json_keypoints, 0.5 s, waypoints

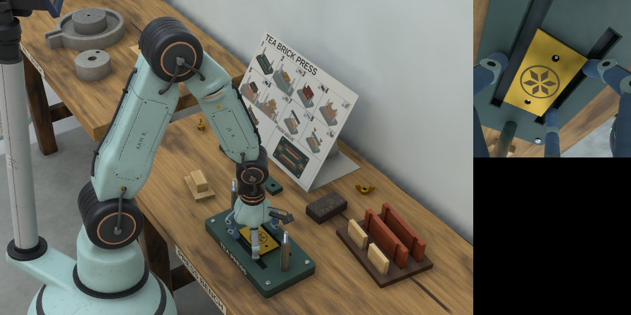R 242 -183 843, 4 0 -100, -92 39 -4, 87, tips 0 -62 147, 40 23 147, -40 23 146. Base. Camera -746 -792 2060, 64 43 -63, 55 -84 -1
{"arm": {"points": [236.2, -183.0, 963.0, 290.7, -203.8, 845.3, 192.3, -161.6, 841.0], "thumb": [0.0, -61.9, 146.5], "index": [40.3, 23.1, 146.6], "middle": [-40.1, 23.2, 146.1]}, "base": [0.0, 0.0, 0.000]}

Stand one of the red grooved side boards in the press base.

{"arm": {"points": [249.5, -188.9, 999.5, 286.9, -202.2, 881.0, 222.9, -174.8, 878.2], "thumb": [0.0, -37.6, 146.7], "index": [24.3, 14.4, 146.8], "middle": [-25.9, 14.8, 146.4]}, "base": [-0.5, 0.0, 0.000]}
